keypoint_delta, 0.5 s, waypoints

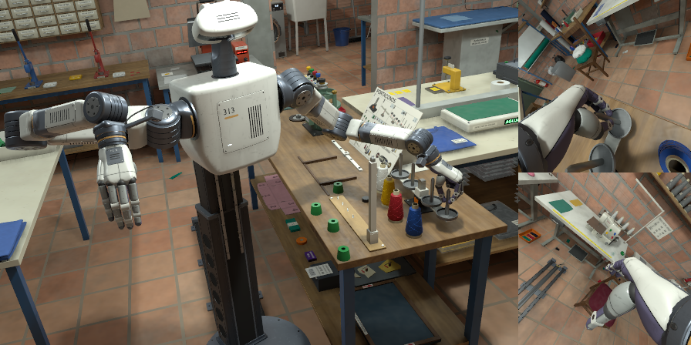R -321 500 905, 0 100 0, 27 0 -96, 96, tips 15 -12 123, 21 106 124, 4 106 125, -13 107 122, -28 104 102. L 555 860 1429, 0 100 0, -92 0 39, 4, tips 17 -35 124, 24 -54 125, 6 -54 125, -10 -40 62, -21 -40 56. Base. Camera 976, -4 44 90, 100 10 0

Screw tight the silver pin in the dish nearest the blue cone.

R501500499498499501500501501t500500500 L500500501518500508483500489t499485495i498507498m499507496r500499496l500500497 B500500500
